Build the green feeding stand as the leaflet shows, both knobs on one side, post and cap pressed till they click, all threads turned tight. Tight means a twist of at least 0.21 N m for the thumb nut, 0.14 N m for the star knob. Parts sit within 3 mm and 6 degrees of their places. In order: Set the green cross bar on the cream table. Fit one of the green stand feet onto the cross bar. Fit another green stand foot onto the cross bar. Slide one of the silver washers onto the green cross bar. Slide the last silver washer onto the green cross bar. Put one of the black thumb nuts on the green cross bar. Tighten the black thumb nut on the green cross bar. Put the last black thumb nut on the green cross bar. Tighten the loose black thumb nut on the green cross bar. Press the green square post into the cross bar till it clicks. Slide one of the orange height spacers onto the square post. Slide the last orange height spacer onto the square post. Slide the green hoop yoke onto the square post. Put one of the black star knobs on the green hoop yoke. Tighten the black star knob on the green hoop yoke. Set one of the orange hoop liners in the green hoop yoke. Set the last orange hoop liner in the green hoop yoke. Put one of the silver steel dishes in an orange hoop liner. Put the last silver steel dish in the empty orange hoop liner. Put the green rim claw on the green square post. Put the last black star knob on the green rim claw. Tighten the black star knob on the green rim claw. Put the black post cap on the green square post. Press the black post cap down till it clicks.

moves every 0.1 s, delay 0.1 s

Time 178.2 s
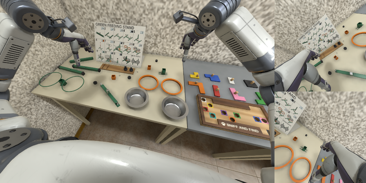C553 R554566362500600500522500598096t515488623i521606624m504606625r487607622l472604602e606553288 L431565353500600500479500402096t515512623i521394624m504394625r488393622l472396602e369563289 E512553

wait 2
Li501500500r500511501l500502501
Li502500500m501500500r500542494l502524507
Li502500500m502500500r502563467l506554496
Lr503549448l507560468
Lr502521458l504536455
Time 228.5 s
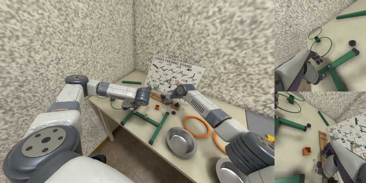C539 R546629372500600500452500588012t517528606i517566608m506543575r490540566l478539560e577575273 L484624354504600505582500443039t515480624i524427625m507426625r490460566l478461559e423566342 E536539

R500504501500497500500
R500501500
hold
hold
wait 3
R501508500
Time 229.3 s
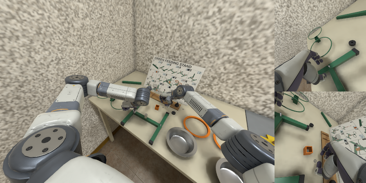C539 R545630373500600500450500587012t517528606i517566608m506543575r490540566l478539560e575575273 L484624354504600505582500443039t515480624i524427625m507426625r490460566l478461559e423566342 E536539

R502516500e498502500
R501517500e497502500
R501514500e497503499
R500513500
R500511500
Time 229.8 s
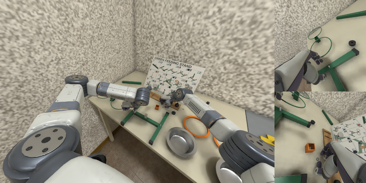C539 R546637372500600500450500587012t517528606i517566608m506543575r490540566l478539560e573576273 L484624354504600505582500443039t515480624i524427625m507426625r490460566l478461559e422566342 E536539

R499506500
R500502500
Rt500505500i500496500
R500502500500500500500
Ri500496500
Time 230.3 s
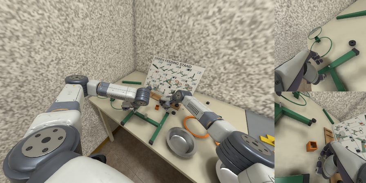C539 R546639373500600500450500587007t517531606i518563607m506543574r490540566l478539560e573577274 L484624354504600505582500443039t515480624i524427625m507426625r490460566l478461559e423566343 E536539

Rt500502500i500496501
Ri500496501
Rt500502500i500496500
Rt500503500i500495500
Rt500503500
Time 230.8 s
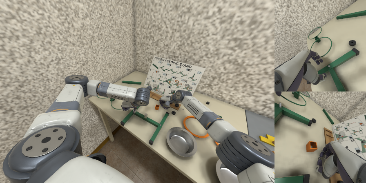C539 R546639373500600500450500587001t517534606i519557607m507543574r490540566l478539560e573577274 L484624354504600505582500443039t515480624i524427625m507426625r490460566l478461559e423566343 E536539

Rt500503500i500496501
Rt500500499i500499499m500500499r500500499l500500499
Rm500500498r500500498l501500498
Rt501501499i501498499m500500497r500500497l501500497
Rt501502499i500498500
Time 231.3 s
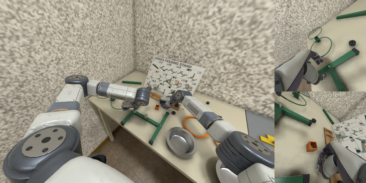C539 R546639373500600500450500587000t517534606i519556607m507543572r490540564l479539558e573577274 L484624354504600505582500443039t515480624i524427625m507426625r490460566l478461559e423566343 E536539

hold
hold
R501501499m500500499r500501499l500501499
R501500500
R501499500
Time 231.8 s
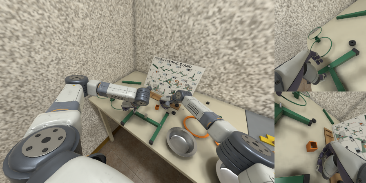C539 R546639373500600500450500587000t518535606i519556607m507543571r490541562l479540556e573577274 L484624354504600505582500443039t515480624i524427625m507426625r490460566l478461559e423566343 E536539

R500497500
R500494500
R500492500
R500491500
R500491500
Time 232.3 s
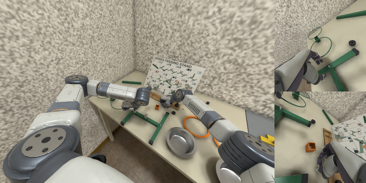C539 R546636373500600500450500587000t518535606i519556608m507543570r490541562l479540556e574576273 L484624354504600505582500443039t515480624i524427625m507426625r490460566l478461559e423566342 E536539

R500492500
R500493500
R501494500
R501495500
hold
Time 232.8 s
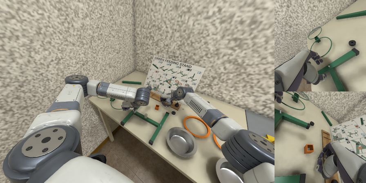C539 R546632373500600500450500587000t518535606i519556608m507543570r490541562l479540556e576574273 L484624354504600505582500443039t515480624i524427625m507426625r490460566l478461559e423566342 E536539

hold
hold
R499497499500498500500
R498494498500497500500
R498490494500496500500
R496488488500494500500
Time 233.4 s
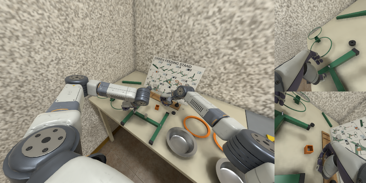C539 R546630371500600500447500585000t518535606i519556608m507543570r490541562l479540556e578573273 L484624354504600505582500443039t515480624i524427625m507426625r490460566l478461559e423566342 E536539

R494486481500493500500 L500500500
R492485476500492500500
R490485470500492500500
R488486466500492501500e527495485
R488487464499492501500e526493483
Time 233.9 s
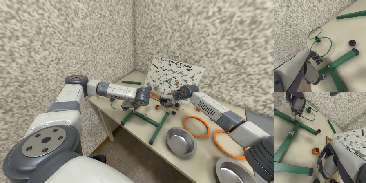C539 R541622357500600501435499576000t518535606i519556608m507543570r490541562l479540556e591571265 L484624354504600505582500443039t515480624i524427625m507426625r490460566l478461559e422566342 E536539

R488489464499493500500
R487493463499492500500
R487496463499492500500
R488500467499492501500
R490504471499492501500
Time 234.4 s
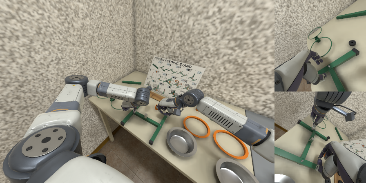C539 R534618338500600501425500566000t518535606i519556608m507543570r490541562l479540556e602571257 L484624354504600505582500443039t515480624i524427625m507426625r490460566l478461559e422566343 E536539

R492509479499492500500
R495512486500493500500
R497511493500495500500
R499508497499496500500e500502499
R500504500e500499500
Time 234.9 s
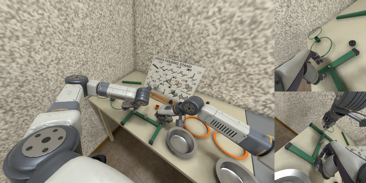C539 R532623330500600500418500557000t518535606i519556608m507543570r490541562l479540556e603574254 L484624354504600505582500443039t515480624i524427625m507426625r490460566l478461559e422566342 E536539

R500501501500500500500
hold
R500500500
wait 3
R500505499
R500511499
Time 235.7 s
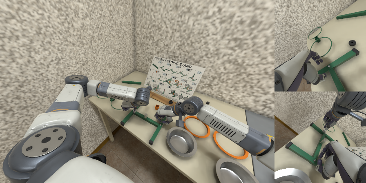C539 R532624331500600500418500557000t518535606i519556608m507543570r490541562l479540556e603574254 L484624354504600505582500443039t515480624i524427625m507426625r490460566l478461559e422566342 E536539

R500513499
R500512500
R500509501
R500505501
R500502501
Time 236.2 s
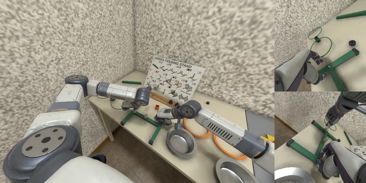C539 R532630331500600500418500557000t518535606i519556608m507543570r490541562l479540556e602577254 L484624354504600505582500443039t515480624i524427625m507426625r490460566l478461559e422566342 E536539

R500502501
R500503501
R500504500
hold
hold
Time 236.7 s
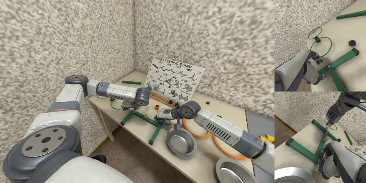C539 R532631331500600500418500557000t518535606i519556608m507543570r490541562l479540556e602578254 L484624354504600505582500443039t515480624i524427625m507426625r490460566l478461559e422566342 E536539

hold
R500503500
R500506500t499501500
R500505500t500501500i500499500
Rt500499500i500501500
Rt501496501i500504500
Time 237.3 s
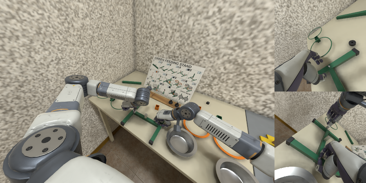C539 R532633331500600500418500557000t517535606i519556608m507543570r490541562l479540556e602579254 L484624354504600505582500443039t515480624i524427625m507426625r490460566l478461559e422566342 E536539

Rt500494501i499506500
Rt500495500i499508500m500500502r500500502l500500501
Rl500500502
Rm500500502r500499503l500499503
R500499500i500502500m500500502r500500502
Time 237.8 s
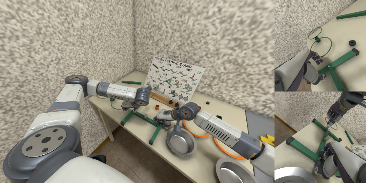C539 R532633331500600500418500557011t518529606i518565608m507543572r490541564l479540558e602579254 L484624354504600505582500443039t515480624i524427625m507426625r490460566l478461559e422566342 E536539

R500492500r500500502
R500483500
R500480500
R500480500
R500480500e503486502
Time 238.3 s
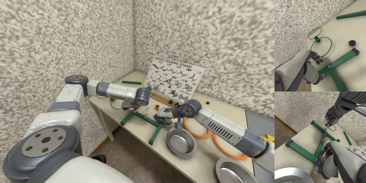C539 R532626331500600500418500557011t518528606i518566608m507543574r491541566l479539559e603575254 L484624354504600505582500443039t515480624i524427625m507426625r490460566l478461559e422566342 E536539

R500481500
R500488500
hold
hold
hold
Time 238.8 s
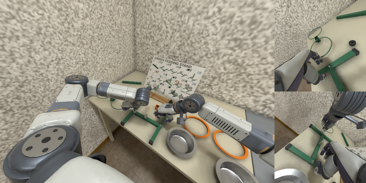C539 R532620331500600500418500557011t518528606i518566608m507543574r491541566l479539559e603572255 L484624354504600505582500443039t515480624i524427625m507426625r490460566l478461559e422566342 E536539

hold
R501497501500504500500
R502494502500508500500
R508492505500512500500
R514492509500516500500
R520493514500518500500
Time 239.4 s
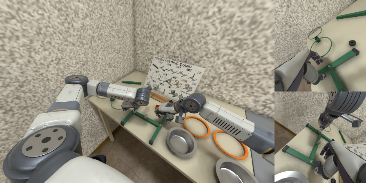C539 R534617332500600500426500568011t518528606i518566608m507543574r491541566l479539559e605569254 L484624354504600505582500443039t515480624i524427625m507426625r490460566l478461559e423566342 E536539

R525495518500518500500
R530497521500518500500
R533499523500518500500e502495499
R537501525500518500500e500494502
R538503526501518499500e499496502
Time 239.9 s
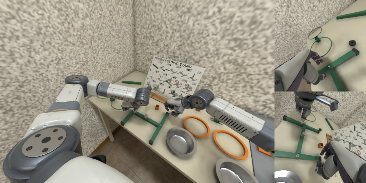C539 R550615343500600500454500589011t518528606i518566608m507543574r491541566l479539559e606567253 L484624354504600505582500443039t515480624i524427625m507426625r490460566l478461559e422566342 E536539

R538505527501518499500e497499503
R538507527500518500500e494501506
R536509526500518500500e492502508
R534511524500518499500e490503509
R531513521501518499500e490503509
